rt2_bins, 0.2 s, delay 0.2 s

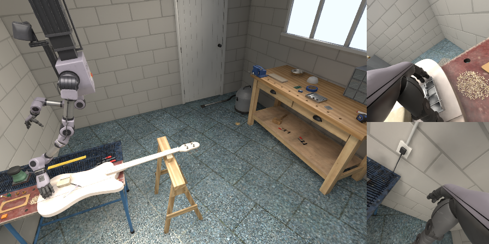R 505 -176 1038, 0 -8 -100, 94 -33 3, 96, tips 15 -12 123, 26 105 124, 5 106 125, -16 106 122, -40 102 103. L 445 403 806, 0 0 -100, 5 -100 0, 93, tips 15 8 124, 25 -100 125, 5 -98 125, -15 -99 122, -38 -96 106. Base. Camera -213 1598 1953, -29 -76 -59, -91 40 -7

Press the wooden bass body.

0 128 128 128 128 128 128 0 128 128 128 128 128 128 128 128 128 128 128 128 128 128 128 128 128 128 128 128 128 20 128 128 128 128 128 128 128 128 128 128 128 128 128 128 128 128 128 128
